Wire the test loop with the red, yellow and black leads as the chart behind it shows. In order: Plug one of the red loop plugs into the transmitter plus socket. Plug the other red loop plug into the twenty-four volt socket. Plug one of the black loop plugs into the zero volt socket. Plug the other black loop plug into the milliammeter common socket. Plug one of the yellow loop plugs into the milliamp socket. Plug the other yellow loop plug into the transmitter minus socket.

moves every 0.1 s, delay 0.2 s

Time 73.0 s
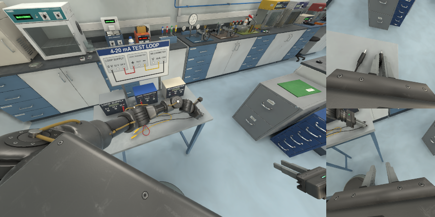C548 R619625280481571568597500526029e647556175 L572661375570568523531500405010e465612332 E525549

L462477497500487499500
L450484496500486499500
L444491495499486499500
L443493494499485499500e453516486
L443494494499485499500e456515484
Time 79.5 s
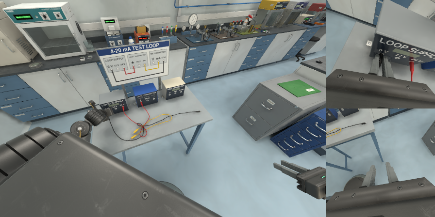C548 R619625280482571568597500526029e648556175 L401651372481567571593490535010e403639263 E525549

hold
hold
L501500499500501500520
hold
L501500499500500500500
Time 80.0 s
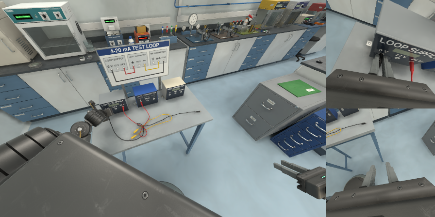C548 R619625280482571568597500526029e648556175 L401651372481567571593490535011e403639263 E525549

hold
hold
hold
L502493494
L506485487500501500500
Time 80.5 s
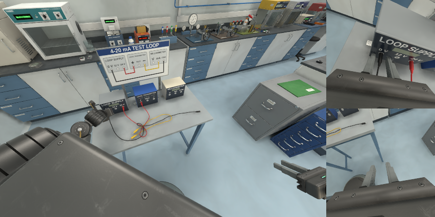C548 R619625280482571568597500526029e648556175 L401651372481567571593490535030e403639263 E525549

L515480485501503500500e470484517
L523480486500506500500e440467526
L534488492500511501500e442461527
L546497501499516501500e464473521
L557502506500519500500e486488517
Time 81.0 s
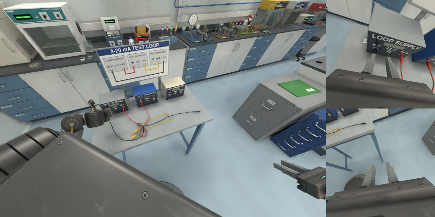C548 R619625280481571568597500526029e648556175 L410642366486566574596490527030e387630272 E525549

L561501508500520500500e505501517
L561501508501521501500e519510518
L560500509501521501500e526513519
L560500508501521500500e527513520
L560499508501521500500
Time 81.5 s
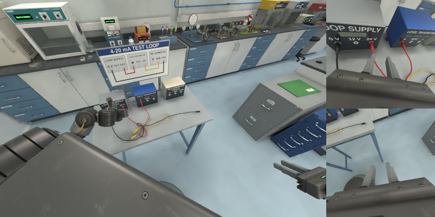C548 R619625280481571568597500526029e647556175 L439643369510566575599492494030e390630281 E525549

L559500507501520501500
L559501506501520501500
L560501506501520501500
L558500506501520500500e531505524
L558500506501520500500e533503525
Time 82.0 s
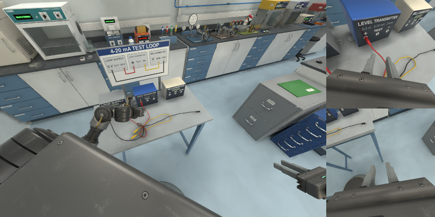C548 R619625280482571568597500526029e647556175 L470643373535565568591494459030e404634293 E525549

L558500506501520500500e533500525
L558500506501520501500e532497526
L557501506501520501500e533495526
L558501505501520501500e534494527
L557500505501520501500e535492527
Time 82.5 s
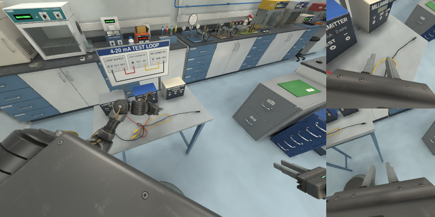C548 R619625280482571568597500526029e648556175 L500644376555565553571496430030e421634306 E525549

L556500505501520501500e536489527
L556500505501520500500e537486527
L556501504500519500500e537483527
L557501504500520501500e539479527
L555502505501519501500e541475527
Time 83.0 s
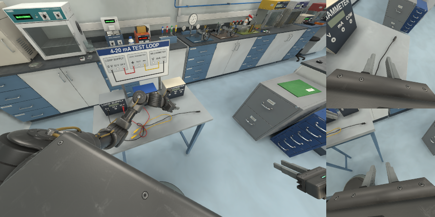C548 R619625280482571568597500526029e648556175 L529644378569565532543498410030e440628319 E525549

L554503505501519501500e542472525
L547509504501516501500
L538516503501512500500
L524521502500506500500
L513519502500502500500
